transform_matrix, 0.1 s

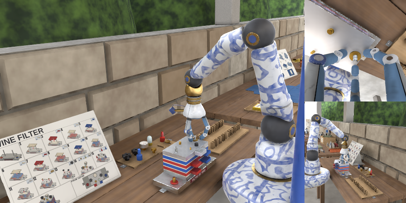R 384 28 141, 0 -1 -100, 0 -100 1, 40, tips 0 -28 146, 24 14 147, -24 13 146. Base. Camera -229 998 630, 63 -73 -28, -77 -64 -5
matrix: 1.000 0.004 0.000 0.384 0.004 -1.000 -0.006 0.028 0.000 0.006 -1.000 0.141; gripper: 0.040; thumb: 0.000 -0.028 0.146; index: 0.024 0.014 0.147; middle: -0.024 0.013 0.146
base: 0.000 0.000 0.000

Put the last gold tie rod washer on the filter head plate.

matrix: 1.000 0.004 0.000 0.387 0.004 -1.000 -0.006 0.027 0.000 0.006 -1.000 0.162; thumb: 0.000 -0.028 0.147; middle: -0.024 0.014 0.146
